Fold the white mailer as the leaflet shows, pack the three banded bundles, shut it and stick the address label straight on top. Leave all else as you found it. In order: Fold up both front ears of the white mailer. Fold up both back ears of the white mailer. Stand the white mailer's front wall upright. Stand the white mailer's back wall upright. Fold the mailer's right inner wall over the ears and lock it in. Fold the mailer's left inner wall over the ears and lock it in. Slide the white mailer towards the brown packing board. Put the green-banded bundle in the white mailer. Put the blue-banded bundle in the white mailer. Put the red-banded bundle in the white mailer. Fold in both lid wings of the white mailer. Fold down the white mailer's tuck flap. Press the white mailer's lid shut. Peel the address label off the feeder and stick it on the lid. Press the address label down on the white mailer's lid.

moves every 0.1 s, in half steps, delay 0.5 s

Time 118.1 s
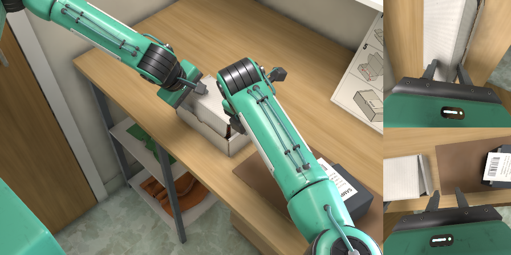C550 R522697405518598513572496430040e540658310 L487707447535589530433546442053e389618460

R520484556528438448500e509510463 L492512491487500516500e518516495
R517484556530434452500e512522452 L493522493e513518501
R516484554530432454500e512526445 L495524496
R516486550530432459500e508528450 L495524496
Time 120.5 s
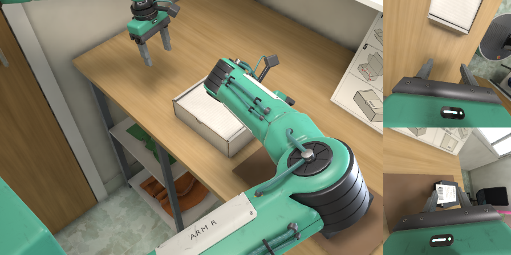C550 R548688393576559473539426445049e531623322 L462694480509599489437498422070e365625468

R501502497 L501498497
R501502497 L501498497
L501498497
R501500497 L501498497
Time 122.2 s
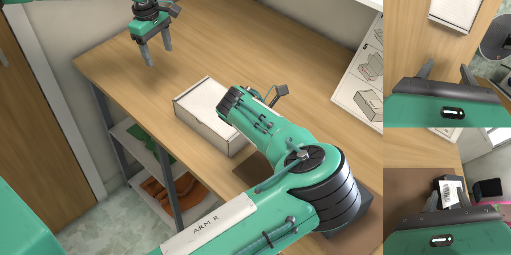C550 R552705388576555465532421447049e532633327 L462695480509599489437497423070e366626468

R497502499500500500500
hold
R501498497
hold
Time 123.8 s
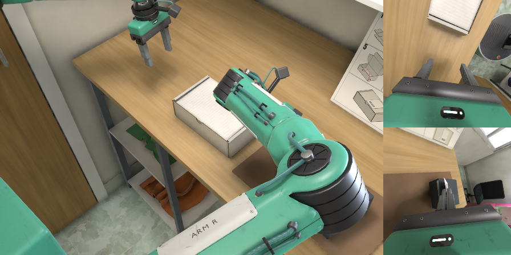C550 R550690392576558472537425446000e531624323 L462695480509599489437497423070e366626468

R498478566513420508500e529524431
R525498553517422508500e535546422
R538512544523424506500e535562425
R531526540528434499500
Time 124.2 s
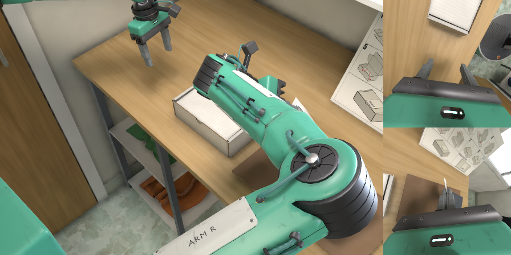C550 R540679408575564514565431468000e531617317 L462694480509599489437497423070e366626468

R509536539532448491500
R477548541535466487500
R453556538536480482500
R431548530524486482500
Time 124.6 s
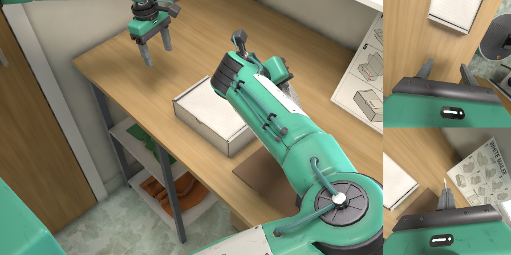C550 R539674423549565557577437506000e536620303 L462694480509599489437497423070e366626468

R415532524507488486500
R400510519490490488500
R387498514473492489500
R387490509465492490500e473406580
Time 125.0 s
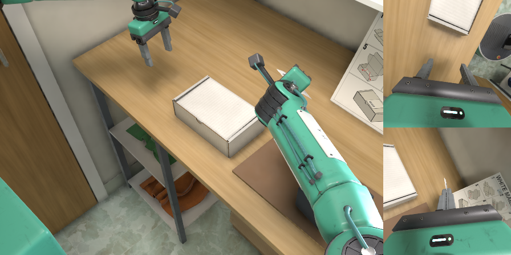C550 R541682433524547585568430520000e541637296 L462694480509599489437497423070e366626468

R390490507463492491500e462402584
R423492502472494494500e468432561
R470496498e484474527
R498498497
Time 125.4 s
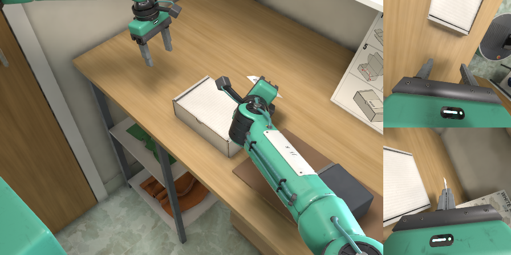C550 R523689439520539590557421522000e542650303 L462694480509599489437497423070e366626468

hold
hold
hold
hold
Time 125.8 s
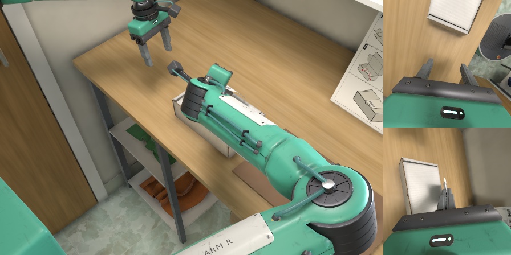C550 R501687441519558579550425544000e535632318 L462694480509599489437497423070e366626468

R497496499
hold
hold
R501510497
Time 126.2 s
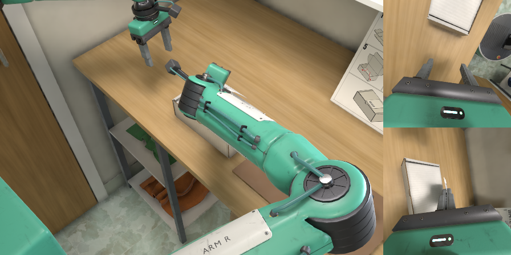C550 R501687441519559578550426544000e535631319 L462694480509599489437497423070e366626468

R504520495
R507526496
R504524495 L507498496501502502478
R492524488 L547504484499508510500
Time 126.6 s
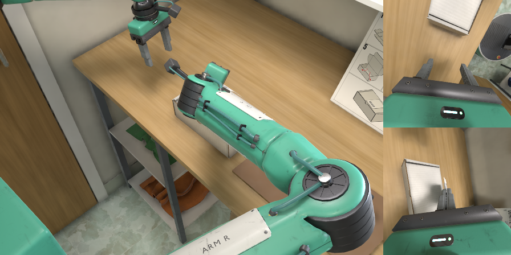C550 R500687441519559578550426544000e535631319 L462694480509599489437497423070e366626468

R484522482 L589510471498514518466
R482528480 L610514464498518523500e664520455
R484532482 L609514462500518522487e663524439
R482534483 L600514452499516517500e644536432
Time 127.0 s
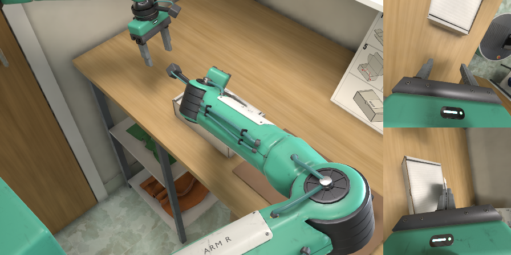C550 R501691441518559578550426544000e535634319 L462694480509599489437497423070e366626468

R484536487 L589518439500512512500e624542431
R489534490 L580526424501506504500e600536437
R494530494 L569534415e575530446
R495522496 L549542425500500500500e554534458
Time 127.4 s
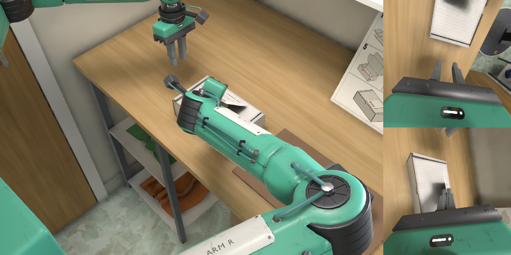C550 R498697438519559578550426544000e536638319 L478697475496599487431488429026e390628463

R496514498 L531548444e540534469
L515540471
R498500501500500500514 L503526491
L497512499
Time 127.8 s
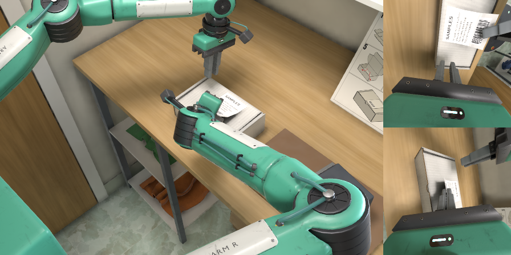C550 R496705435518559578550426544000e537644320 L499701462485598487426481436014e416635449

hold
L497512499
R497494499500500500504
R496486498
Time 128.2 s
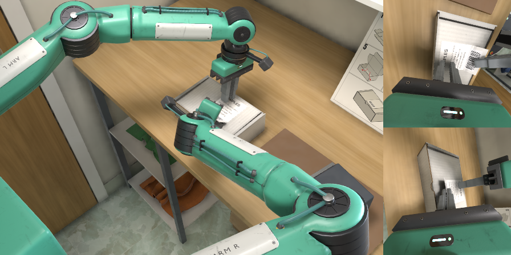C550 R495708435518559578550426544000e537647320 L508711450485598487426480436013e424640442

R493476493500500500505
R483468485e497474499
R474464479500500500505
R469464475
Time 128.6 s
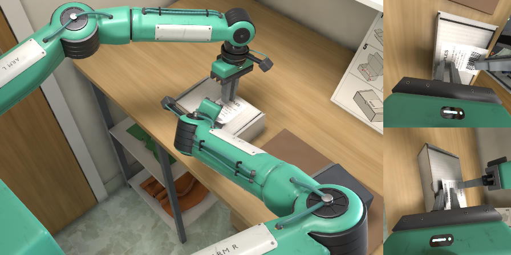C550 R495709435518559579550426544014e537647320 L508711450486598488426481436013e425641442

R470466476
R481480486
R492492495
hold
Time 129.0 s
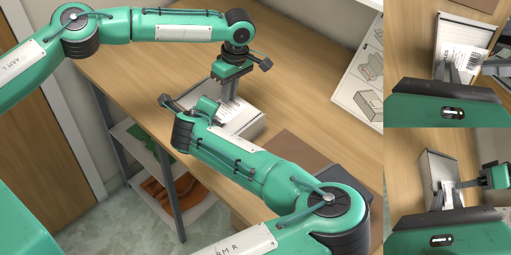C550 R493704433518559579551426544023e537644319 L508711450486598488426481436013e425641442

hold
hold
hold
R501500502
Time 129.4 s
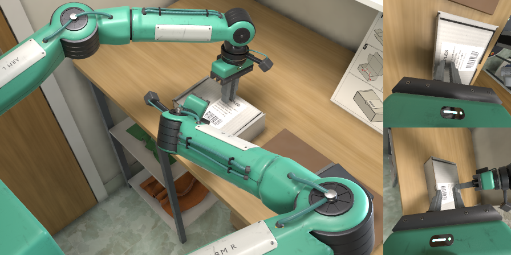C550 R488697428518559579550426544028e537640318 L508711450486598488426481436013e425641442

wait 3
R532486472491500508504 L498494497502500496507
R567470442481500519508 L499480491506500494515
R577460428479500523500e514440390 L504478469513500487500
R573458426481500522504e506444396 L509484451517500479500
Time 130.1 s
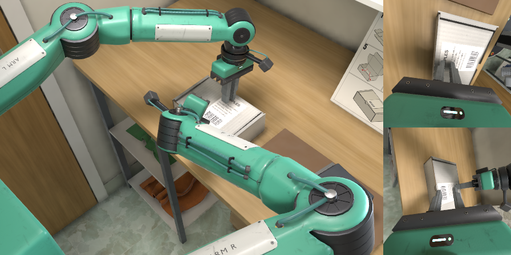C550 R488697428518559579550426544028e537640318 L508711450486598488426481436013e425641442

R573458429481500522500 L504498462512500482500
R568464436481500522500 L499512484506500491500
R545478463488500515500 L498524497502500496500
L497526499
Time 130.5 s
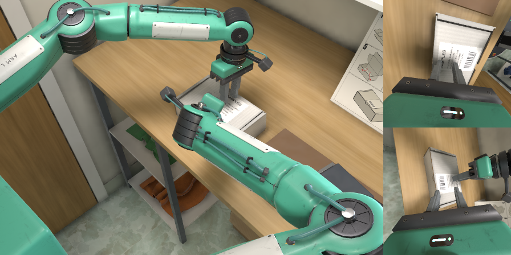C550 R498694421513567573557435550036e539635308 L508709449489599491425486435028e423638443

L497518502
L493510500e507504496
L491492497
L482474490
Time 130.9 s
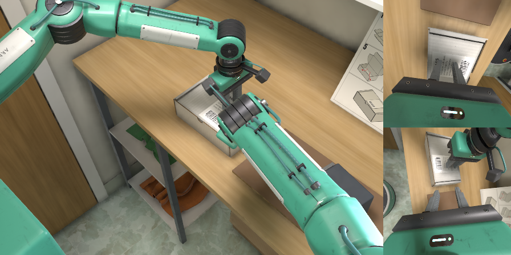C550 R513686406501577563566452558040e540626286 L509710442499600500425499434028e419633446

L466472474
L454486463500500500500
L466514474e488494508
L487532492
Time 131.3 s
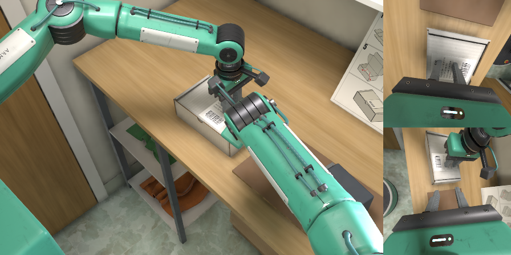C550 R513686406500578563566453558040e540626284 L509712442500600500425500434029e419633446

L499528498
L498510501
L493490504
R497500499 L489470509
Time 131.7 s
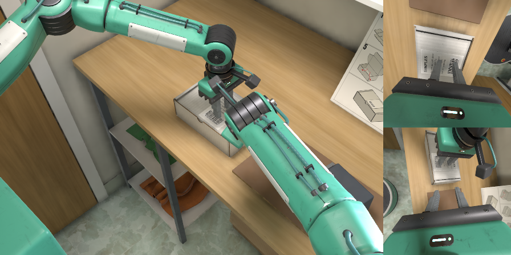C550 R513686406500578563566453558040e540626284 L503709436500600500425500434028e414628449

L480470520
L471488526
L479516519e489508509
L493534507e507516500
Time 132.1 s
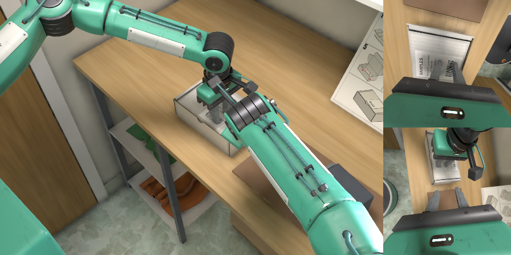C550 R513686406500578563566453558040e540626284 L502712436500600500425500434028e414629449

L498526501
L497510499
L497512499
hold
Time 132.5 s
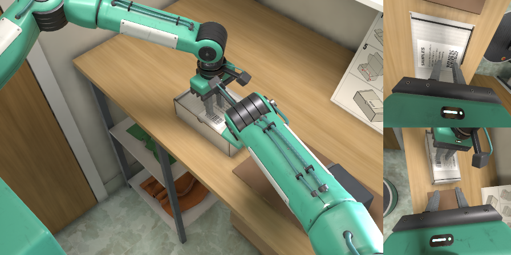C550 R513686406500578563566453558040e540626284 L498709440500600500425500434028e409627452

hold
L488468508498500501510
L472428519498500501521
L444420539e440456522
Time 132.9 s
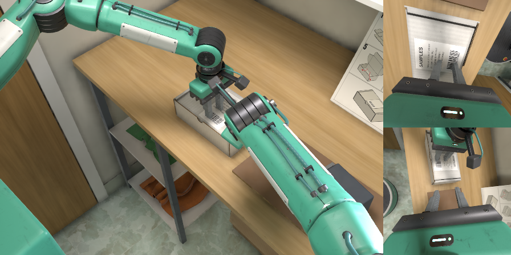C550 R513686406500578563566453558040e540626284 L498712441500600500425500434028e409628452

L416438555500500500511e420460531
L405448567e409474536
L413458561e415486531
L447476537e452496517
L482490512e486500504
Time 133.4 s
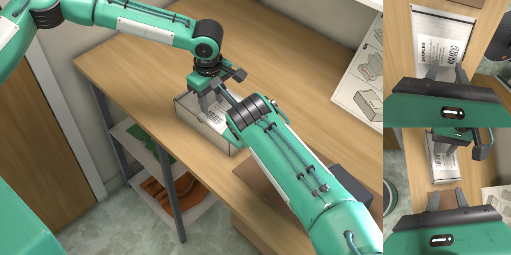C550 R514686406500578562566453558040e540626284 L496705443500600500425500434049e406625454

hold
hold
hold
hold
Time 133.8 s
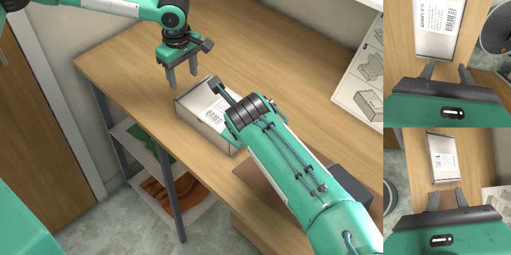C550 R513686406500578563566453558040e540626283 L477694456500600500425500434060e386618461

L496500501
L496500501
L496498501
hold
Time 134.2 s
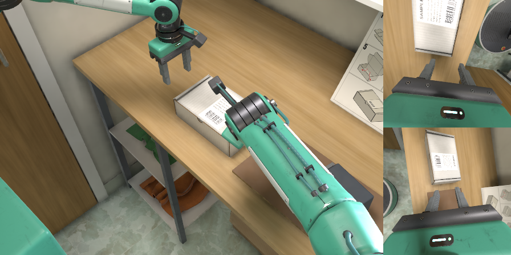C550 R514686406500578562566453558040e540626284 L475692457500600500425500434060e384617461

hold
hold
hold
hold
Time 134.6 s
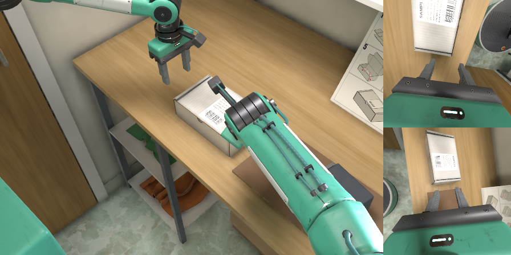C550 R513686406500578562566453558040e540626284 L475693458500600500425500434060e383617461

hold
hold
hold
hold
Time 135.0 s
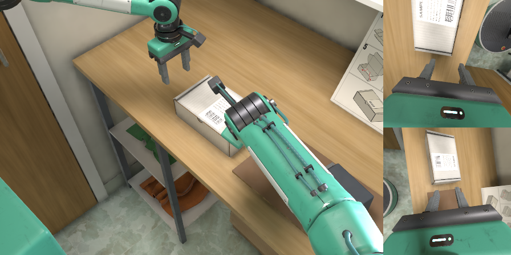C550 R513686406500578562566453558040e540626284 L475693458500600500425500434060e383617461

hold
hold
hold
hold
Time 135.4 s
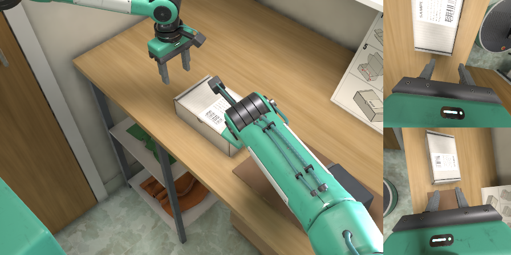C550 R513686406500578562566453558040e540626284 L475693458500600500425500434060e383617461

done
